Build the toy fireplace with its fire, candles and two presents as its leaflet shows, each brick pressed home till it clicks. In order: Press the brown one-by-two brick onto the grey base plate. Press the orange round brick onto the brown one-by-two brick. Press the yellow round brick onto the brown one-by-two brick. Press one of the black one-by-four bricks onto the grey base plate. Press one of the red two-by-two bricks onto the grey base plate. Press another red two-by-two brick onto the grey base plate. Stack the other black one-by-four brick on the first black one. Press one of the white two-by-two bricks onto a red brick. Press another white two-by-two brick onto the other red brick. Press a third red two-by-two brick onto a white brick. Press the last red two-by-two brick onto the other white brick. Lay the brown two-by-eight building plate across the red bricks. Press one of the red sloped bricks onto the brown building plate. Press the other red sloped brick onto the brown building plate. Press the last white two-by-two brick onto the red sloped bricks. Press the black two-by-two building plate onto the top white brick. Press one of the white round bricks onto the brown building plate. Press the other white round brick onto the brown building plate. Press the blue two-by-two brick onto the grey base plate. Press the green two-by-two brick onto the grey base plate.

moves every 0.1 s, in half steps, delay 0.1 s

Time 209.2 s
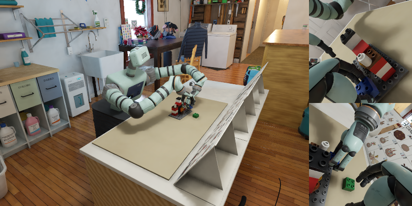C525 R552641542501600500591499542045t512511604i520568605m506568605e472627504 L556653566498600500566501575025t513479604i520441605m505441605e557608653

R548524488500448500500
R536520491500460500500
R522514494498474499500
R510504497498488499500
hold
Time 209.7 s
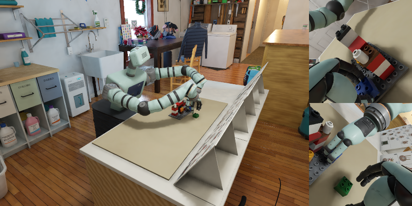C525 R562647540500600500569500573046t512510604i520569605m506569605e480627514 L556654566498600499566501575025t513479604i520441605m505441605e557609653

R497496500
hold
L497498500
L496502502
L496504502500498503500
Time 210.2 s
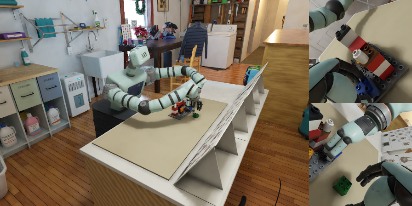C525 R563647540500600500569500573046t512510604i520569605m506569605e480627514 L556655566499600499565501576025t513479604i520441605m505441605e557609653

L497504500
L496506499i497517495
L497506500
L497508500
L497514500
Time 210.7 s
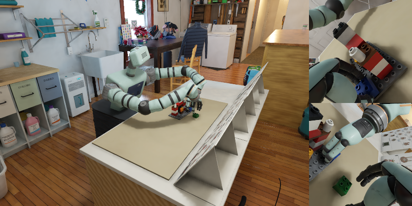C525 R563647540500600500569500573046t512510604i520569605m506569605e480627514 L556656566497600499565502576025t513479604i519441605m505441605e558610653

L499520502
L500518500
R498498499 Lt504468487i500516496
hold
hold
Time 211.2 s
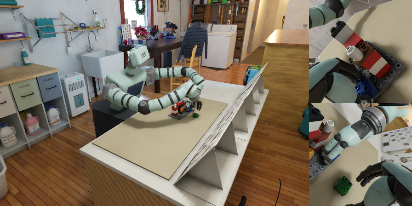C525 R562647540500600500569500573046t512510604i520569605m506569605e480627514 L556657566497600499565503576025t513479604i520441605m505441604e558611653

hold
Re499484494
R499496502500498500500e493464485
R498496499e492452484
Re492450487
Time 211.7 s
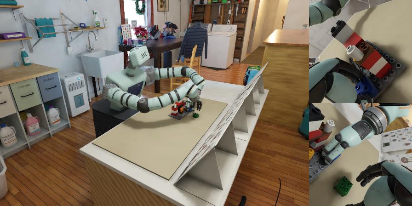C525 R562647540500600500568501573046t512510604i520569605m506569605e479620511 L556657566497600499565503576025t513479604i520441605m505441604e558611653

Re493450493
Re494452498
Re495450504
Re497454508
Re500464510
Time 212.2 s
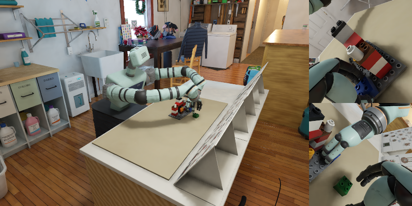C525 R562647540500600500568500573046t512510604i520569605m506569605e477606510 L556657566497600499565503576025t513479604i520441605m505441604e558611653

hold
hold
hold
R499500502 L499514502
R502512514 L499506502
R504524528500502500500e511524508 L499498502
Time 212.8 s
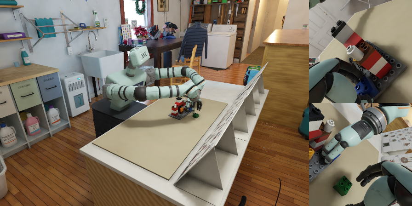C525 R563647540500600500568500573046t512510604i520569605m506569605e477604511 L556657566497600499565502576025t513479604i520441605m505441604e558611653

R504532532 L499498502
R503532530t500504500i500497500m500497500
R500532517t500506500i500495500m500495500
R498526506i500495500m500495500
R497514500t500505500i500496500m500495500
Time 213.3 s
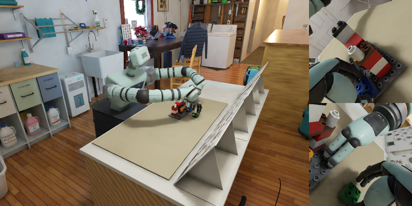C525 R564657547500600500569500573039t513514604i520565605m506565605e479609512 L556657566497600499565502576025t513479604i520440605m505441605e558611653

Ri500496500m500495500
Rt500503500i500496500m500495500
R497498500t500503500i500496500m500495500
Rt500504500i500496500m500495500
Rt500499500i500496500m500501500
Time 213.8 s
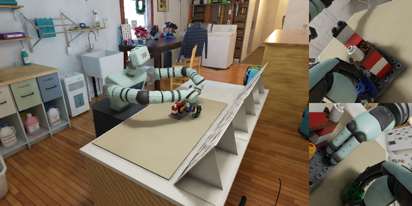C525 R564658547500600500569500573029t513517604i520559605m506559606e479610512 L556657566497600499565502576025t513478604i520440605m505441605e558611654

Rt500506499i500498500m500497499
Rt502519495i499493498m499491496
Rt503531489i499488496m499485494
Rt503532487i498486495m499484493
Rt503532487i498484495 Lt501483495i499508498m500508497
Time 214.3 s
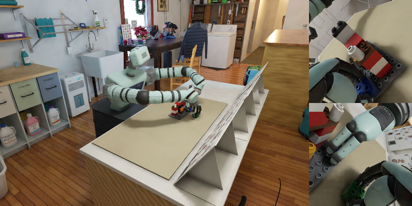C525 R564658547500600500569500573026t513520604i520558605m505558605e479610512 L556657566497600499565502576025t513479604i520440605m505441605e558611654

Rt503531488m499483494 Lt500501500i500501500m500501500
Li500499500m500499500
Lt500501500i500498500m500499500
Lt500501500i500498500m500498500
L497498500t500502500i500498500m500498500
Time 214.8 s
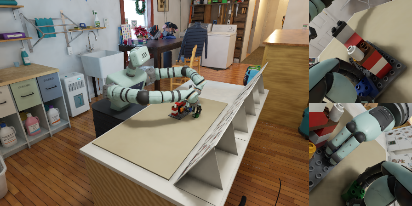C525 R564658547500600500569500573025t513520604i519558605m504557605e479610512 L556657566497600500565502576031t513481604i520438605m505438605e558611654

Lt500508500i500494500m500493500
Lt500507500i500496500m500495500
Lt500504500i500498500m500498500
Lm500501500
hold
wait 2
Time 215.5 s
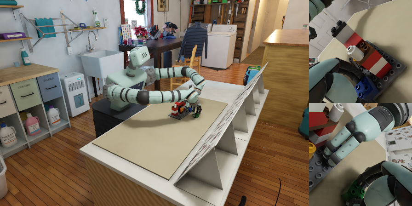C525 R564658547500600500569500573025t513520604i519558605m504557605e479610512 L556657566497600500565502576041t513488604i520434606m505434605e558611654

hold
L497486500
Rt502532487 L497466500
R494488501 L498444503
R493470500 L501424508e494464498
R474462496 L505418524501498498500t500503500i500497500m500496500
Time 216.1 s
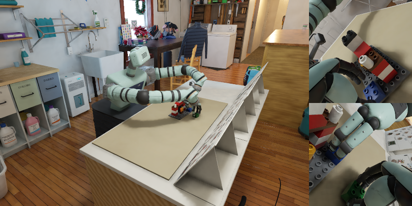C525 R564655547500600500569500573025t512520604i519558605m504558605e478608512 L557646567497600499565502576041t513488604i520434606m505434605e557605654

R441470492501496498500 L512424545501492498500
R418480487501494498500 L516446566500484500500m500497500
R409486483500494500500e437482444 L523474581501476498500
R410492484500494503500e438484453 L525496588501470498500
R419494488500494503500e444494462 L526510590501468498500
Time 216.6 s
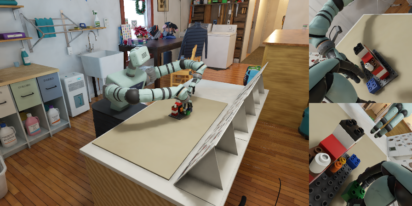C525 R544651543501600500566499575025t512520604i519558605m504558605e462602498 L562635586499600499550501587047t513490604i520431605m505430605e553599674

R440504491502494501500e460504473 L525516588503470500500
R467518494 L523518581502472501500
R490520497 L520516564500478500500
R497508500t502531487 L514510545501484498500
R497500500 L507506527503490500500
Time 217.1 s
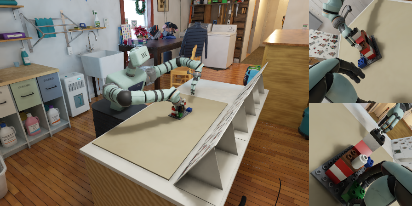C525 R536654542501600500564499577025t512520604i519558605m504558605e455603494 L569640605500600499528501596047t513490604i520431605m505430605e545599693

hold
hold
hold
hold
R496500499 L497496500
R493504500500498497500
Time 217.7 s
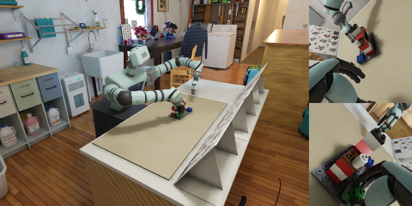C525 R536654542500600500564499577025t512520604i519558605m504558606e455603493 L569640607500600500526500596047t513490604i520431605m505430605e545599694

R496506499
R498506499
R499506502
R497508500
R497516500
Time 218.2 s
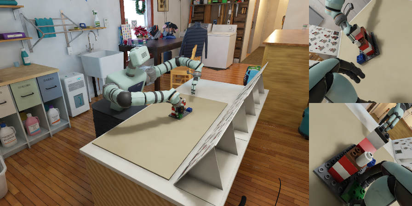C525 R535656542502600500563499578025t512520604i519558605m504558605e455604493 L569640607500600500526500596047t513490604i520431605m505430605e545599694

R497522500
hold
R498516499t505532487
hold
hold
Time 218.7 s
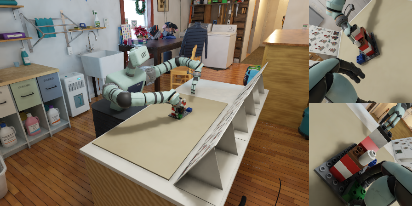C525 R535657542502600500563498578025t512519604i519557605m504557605e455605493 L569640607500600500526500596047t513490604i520431605m505430605e545599693

R496506499t503525492i499489497m500488495
R496498499t501509498i500496499m500496498
R497498500t500499500i500501500m500500501
Rt500499500i500501500m500501500
Rt500499500i500502500m500501500
R496494499t500498500i500502500m500502500
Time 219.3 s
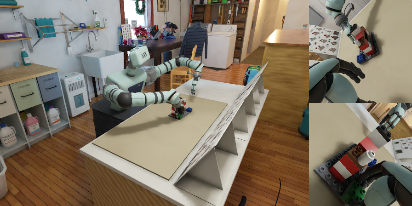C525 R535657542502600500563499578030t512517604i519559605m504559605e455605493 L569640607500600500526500596047t513490604i520431605m505430605e545599694

R498474499t500494500i500506500m500505500
R498450496t501494500i500507500m501507499
R494434471t501497500i501505500m501505499
R491426444t501499500m501503500e481474496
R489426430t500494501i501506501m500507501
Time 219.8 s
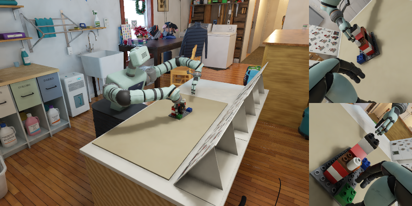C525 R535646537502600500563499578042t512512604i519567605m505566605e452599492 L569640607500600500526500596047t513490604i520431605m505430605e545599694

R490428426t500489501i500512501m500512501
R490430426t500488500i500512500m500513500
R491436431
R493450448
R495466466e508502503
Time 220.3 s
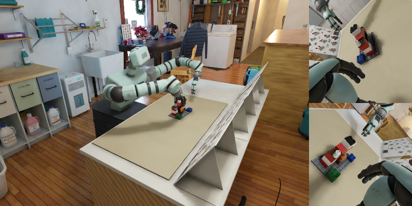C525 R533627518502600501563498578068t512499604i520580605m505580605e447595492 L569640607500600500526500596047t513490604i520431605m505430605e545600694

R497482483i500501500e509510501
hold
hold
hold
hold
